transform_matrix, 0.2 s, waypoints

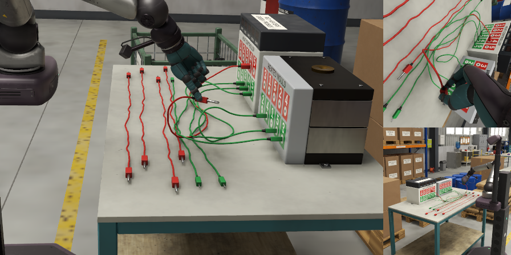R 538 -312 162, 51 -44 -74, 23 90 -37, 2, tips 17 35 124, 16 59 126, 7 45 62, -10 43 56, -22 42 51. Base. Camera 357 -1601 574, 12 93 -36, 99 -11 5
matrix: -0.827 0.234 0.512 0.538 -0.017 0.899 -0.438 -0.312 -0.563 -0.371 -0.739 0.162; gripper: 0.002; thumb: 0.017 0.035 0.124; index: 0.016 0.059 0.126; middle: 0.007 0.045 0.062; ring: -0.010 0.043 0.056; little: -0.022 0.042 0.051
base: 0.000 0.000 0.000

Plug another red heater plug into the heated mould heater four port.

matrix: -0.782 0.097 0.616 0.605 -0.145 0.932 -0.331 -0.306 -0.607 -0.348 -0.715 0.153; gripper: 0.000; thumb: 0.018 0.047 0.120; index: 0.018 0.046 0.121; middle: 0.007 0.044 0.063; little: -0.021 0.042 0.051
